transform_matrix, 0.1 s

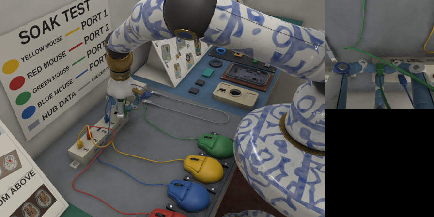R 595 50 46, 5 -2 -100, 52 86 1, 13, tips 0 -16 133, 13 9 132, -10 5 131. Base. Camera 131 616 675, 37 -66 -65, -87 -49 0
matrix: -0.855 0.517 0.053 0.595 0.516 0.856 -0.017 0.050 -0.055 0.013 -0.998 0.046; gripper: 0.013; thumb: 0.000 -0.016 0.133; index: 0.013 0.009 0.132; middle: -0.010 0.005 0.131
base: 0.000 0.000 0.000

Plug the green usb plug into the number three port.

matrix: -0.855 0.516 0.054 0.592 0.516 0.856 -0.017 0.050 -0.055 0.014 -0.998 0.053; gripper: 0.000; thumb: 0.000 -0.013 0.131; index: 0.010 0.006 0.130
